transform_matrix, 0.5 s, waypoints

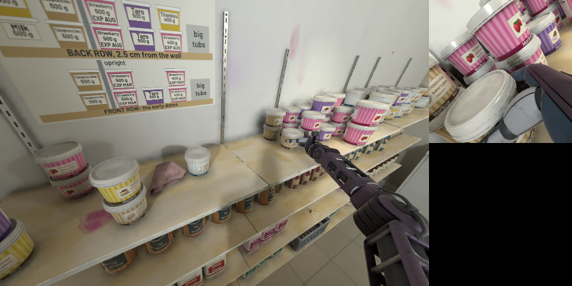R 698 -526 1371, 89 40 -21, 41 -91 -1, 78, tips 12 -11 103, 17 80 106, 3 79 105, -11 77 102, -23 74 92. Base. Head -11 28. Camera 142 -23 1687, 87 -17 -47, -19 -98 0
matrix: 0.192 0.407 0.893 0.698 0.078 -0.914 0.399 -0.526 0.978 -0.007 -0.208 1.371; gripper: 0.078; thumb: 0.012 -0.011 0.103; index: 0.017 0.080 0.106; middle: 0.003 0.079 0.105; ring: -0.011 0.077 0.102; little: -0.023 0.074 0.092
base: 0.000 0.000 0.000
head: -0.191 0.488

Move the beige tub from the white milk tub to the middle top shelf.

matrix: 0.188 0.407 0.894 0.696 0.079 -0.913 0.399 -0.525 0.979 -0.004 -0.204 1.366; gripper: 0.081; thumb: 0.012 -0.018 0.099; index: 0.016 0.085 0.105; middle: 0.003 0.085 0.105; ring: -0.011 0.082 0.102; little: -0.023 0.080 0.090
head: -0.189 0.488
